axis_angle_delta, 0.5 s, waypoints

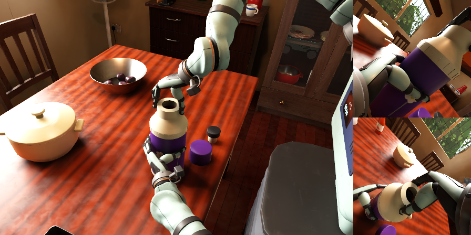R 451 -112 255, 1 -1 -100, 99 -11 1, 64, tips 8 0 104, 19 77 108, 4 75 105. L 445 -106 128, -7 -100 3, -100 7 -1, 81, tips 13 12 102, 18 -98 99, 4 -98 101. Base. Camera 227 407 674, 28 -73 -63, -92 -38 4

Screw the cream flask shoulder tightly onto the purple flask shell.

right position: -0.1 -0.2 2.0; rotation: 0.07 -0.10 -0.99 0.4; gripper: 8.1; thumb: 0.3 -0.9 -0.1; index: -0.1 1.6 -0.6; middle: 0.0 1.3 0.0
left position: 0.1 0.0 0.0; rotation: 0.04 0.13 0.99 0.8; thumb: 0.1 -4.3 0.0; index: -0.1 2.5 0.6; middle: 0.0 1.9 0.2
base: 0.0 0.0 0.0
